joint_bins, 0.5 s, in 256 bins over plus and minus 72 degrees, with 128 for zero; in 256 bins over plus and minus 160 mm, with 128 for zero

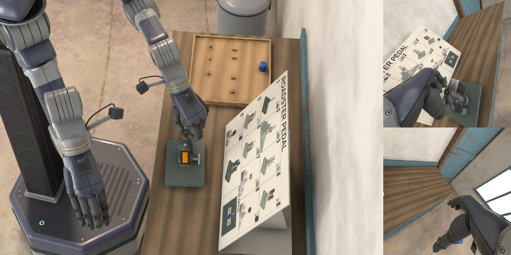R joints 41 33 9 118 -9 -114 -1, 341 -500 312, 0 0 -100, 57 -82 0, 96, tips 15 -12 123, 21 106 124, 4 106 125, -13 107 122, -28 104 102. L joints -16 33 -41 81 9 -71 27, 456 -152 147, -4 -6 -100, -84 54 0, 10, tips 18 -29 107, 18 -65 108, 6 -43 74, -10 -41 64, -22 -40 57. Torso joints 670. Base. Camera 715 -1166 1524, -14 60 -79, 97 25 1

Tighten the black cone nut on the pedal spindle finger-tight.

128 128 128 128 128 128 128 255 128 128 128 128 128 128 128 128 128 128 128 128 128 128 128 116 129 131 126 104 115 168 26 128 128 128 128 128 128 128 128 128 128 129 129 128 128 130 128 128 128 128
